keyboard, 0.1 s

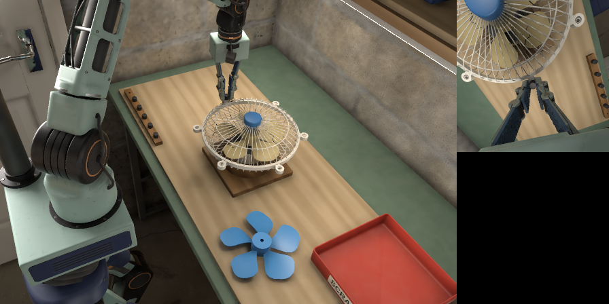R 31 734 992, 0 100 -1, -95 0 -30, 14. Base. Camera 913, 4 70 71, 100 -5 0

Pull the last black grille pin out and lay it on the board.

> q1 x14
